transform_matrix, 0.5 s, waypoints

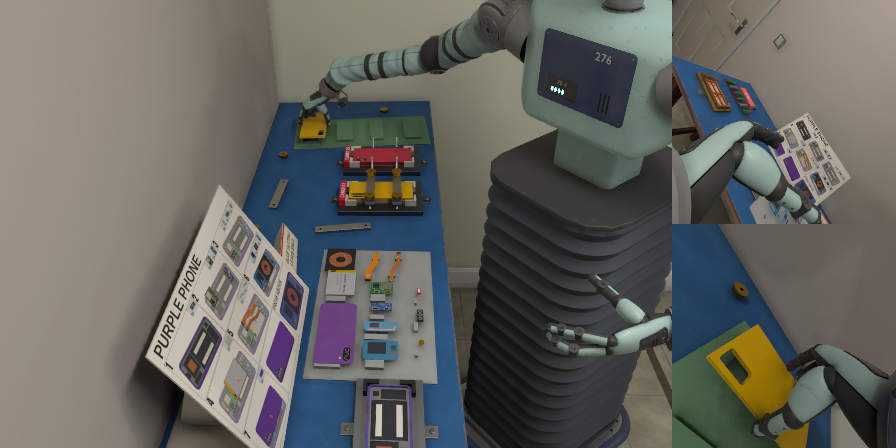R 162 -817 855, -12 -16 -98, 80 -60 0, 47, tips 13 -2 105, 13 79 106, 6 37 57. L 418 290 1109, 17 -98 5, -94 -15 29, 81, tips 13 10 103, 18 -89 104, 3 -89 105. Base. Camera 984 622 1688, -42 -69 -59, -83 55 -5
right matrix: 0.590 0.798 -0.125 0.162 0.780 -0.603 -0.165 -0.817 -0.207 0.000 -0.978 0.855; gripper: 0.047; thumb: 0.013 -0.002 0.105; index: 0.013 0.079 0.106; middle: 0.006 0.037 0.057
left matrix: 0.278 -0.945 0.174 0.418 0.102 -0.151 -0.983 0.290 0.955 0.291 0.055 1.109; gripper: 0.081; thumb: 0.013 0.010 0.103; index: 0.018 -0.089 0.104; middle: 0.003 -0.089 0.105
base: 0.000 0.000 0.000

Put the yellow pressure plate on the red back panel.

right matrix: 0.905 0.385 -0.183 0.152 0.378 -0.923 -0.076 -0.765 -0.198 0.000 -0.980 0.894; gripper: 0.032; thumb: 0.014 0.021 0.105; index: 0.014 0.058 0.106; middle: 0.006 0.037 0.054
left matrix: 0.277 -0.945 0.174 0.418 0.103 -0.151 -0.983 0.291 0.955 0.291 0.056 1.109
